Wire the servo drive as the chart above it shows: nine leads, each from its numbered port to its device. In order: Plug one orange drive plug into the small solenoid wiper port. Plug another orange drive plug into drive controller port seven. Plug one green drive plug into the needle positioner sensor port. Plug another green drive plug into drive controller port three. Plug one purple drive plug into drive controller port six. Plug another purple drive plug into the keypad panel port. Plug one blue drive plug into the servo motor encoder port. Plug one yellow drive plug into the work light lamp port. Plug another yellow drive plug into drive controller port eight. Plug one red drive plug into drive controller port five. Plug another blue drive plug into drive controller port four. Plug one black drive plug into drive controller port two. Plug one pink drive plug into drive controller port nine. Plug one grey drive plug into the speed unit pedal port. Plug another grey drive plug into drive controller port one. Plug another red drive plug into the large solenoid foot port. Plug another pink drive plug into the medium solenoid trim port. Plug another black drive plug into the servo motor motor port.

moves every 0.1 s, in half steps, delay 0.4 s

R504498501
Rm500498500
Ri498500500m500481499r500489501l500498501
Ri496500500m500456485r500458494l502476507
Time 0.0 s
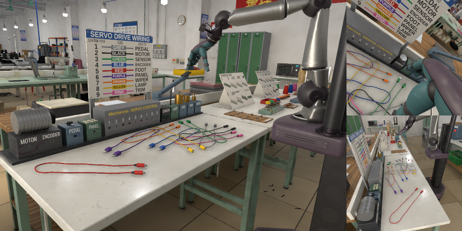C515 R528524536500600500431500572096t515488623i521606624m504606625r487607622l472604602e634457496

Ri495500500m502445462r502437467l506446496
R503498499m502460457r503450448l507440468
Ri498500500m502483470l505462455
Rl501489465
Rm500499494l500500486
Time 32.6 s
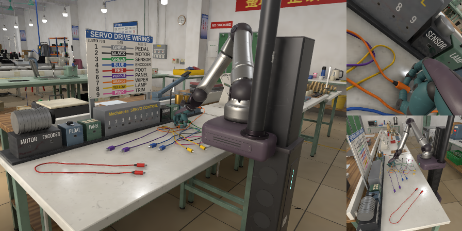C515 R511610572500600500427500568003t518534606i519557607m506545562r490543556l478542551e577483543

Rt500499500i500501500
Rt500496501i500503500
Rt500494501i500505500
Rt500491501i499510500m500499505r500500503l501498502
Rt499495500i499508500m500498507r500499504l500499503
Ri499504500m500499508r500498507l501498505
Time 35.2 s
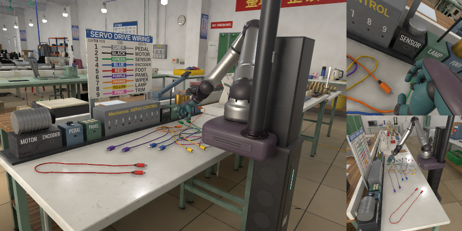C515 R516597577485598489441500581015t517526607i517568607m506543574r490540566l479539560e585475532

R493488484500582504500
R493494484501582503500
R494498483501582503500
R492500482501582503500
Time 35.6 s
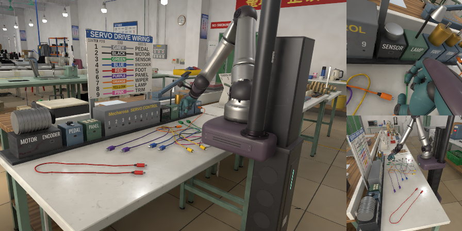C515 R514590575478598496482500598015t517526607i517568607m506543574r490540566l479539560e569466520

R492502482501582503500
R490502481501582503500
R490502483501582503500e454528535
R488502482501582503500
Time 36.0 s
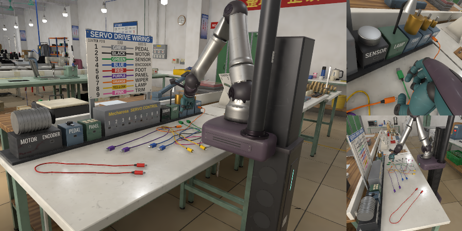C515 R512588573476597508528499596015t517526607i517568607m506543574r490540566l479539560e559465518

R488502482503580503500
R489502485504580501500
R489502485504580501500
R488504487504580501500
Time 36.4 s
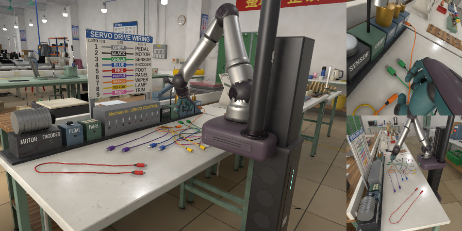C515 R511588571480596518564500577015t517526607i517568607m506543574r490540566l479539560e553468521

R488510487504578501500
R488520487504572500500
R489530489504568500500
R491538490503562499500
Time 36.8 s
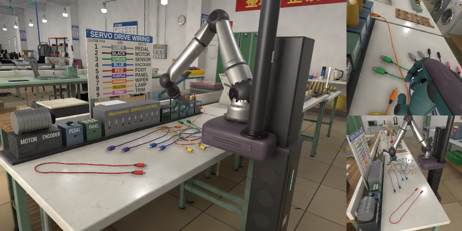C515 R509589569488596527592500540015t517526607i517568607m506543574r490540566l479539560e545473526

R493542491503560499500
R493544491503558499500
R492540493503554499500
R493534495503546499500
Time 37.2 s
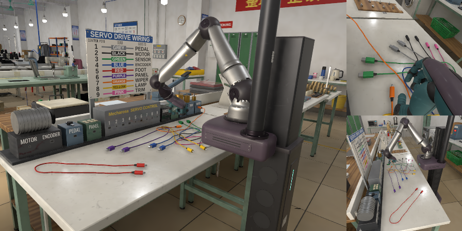C515 R508591567501595532600500498015t517526607i517568607m506543574r490540566l479539560e538480532

R495522496502530501500
hold
hold
R503500499
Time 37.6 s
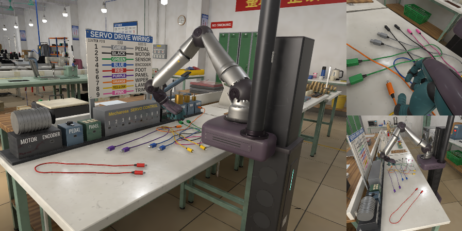C515 R506598566512594531594499465015t517526607i517568607m506543574r490540566l479539560e532489537

R503500499
hold
R506506507497506501500t500498500i500501500
R512516520491516505500
